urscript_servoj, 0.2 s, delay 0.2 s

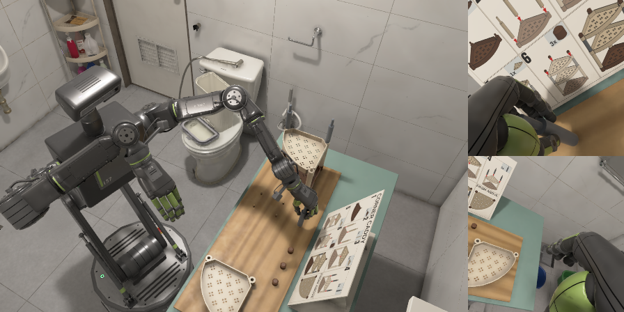R joints 133 20 -85 93 -84 97 -106, 427 -21 452, 0 0 -100, 100 0 0, 96, tips 15 -12 123, 21 106 124, 4 106 125, -13 107 122, -28 104 102. L joints -62 137 29 75 88 -30 57, 620 420 103, 0 0 -100, -95 -33 0, 14, tips 15 -33 124, 22 -62 126, 4 -63 126, -13 -55 122, -28 -57 109. Torso joints 390. Base. Camera 992 -341 1338, -46 48 -75, 72 70 0
servoj([2.3223, 0.3550, -1.4787, 1.6270, -1.4632, 1.6937, -1.8585]) # right
rq_move(0) # right
set_thumb([0.015, -0.012, 0.123]) # right
set_index([0.021, 0.106, 0.124]) # right
set_middle([0.004, 0.106, 0.125]) # right
set_ring([-0.013, 0.107, 0.122]) # right
set_little([-0.028, 0.104, 0.102]) # right
servoj([-1.0905, 2.3840, 0.5004, 1.3111, 1.5415, -0.5321, 0.9927]) # left
rq_move(219) # left
set_thumb([0.015, -0.033, 0.124]) # left
set_index([0.022, -0.062, 0.126]) # left
set_middle([0.004, -0.063, 0.126]) # left
set_ring([-0.013, -0.055, 0.122]) # left
set_little([-0.028, -0.057, 0.109]) # left
set_torso([0.390])
set_base([0.000, 0.000, 0.0000])

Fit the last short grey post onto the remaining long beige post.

servoj([2.3216, 0.3547, -1.4792, 1.6260, -1.4639, 1.6932, -1.8592]) # right
servoj([-1.0357, 2.3712, 0.5175, 1.3185, 1.5905, -0.5873, 0.9289]) # left
rq_move(255) # left
set_thumb([0.016, -0.040, 0.122]) # left
set_index([0.021, -0.056, 0.124]) # left
set_middle([0.004, -0.059, 0.124]) # left
set_base([0.000, 0.000, -0.0001])
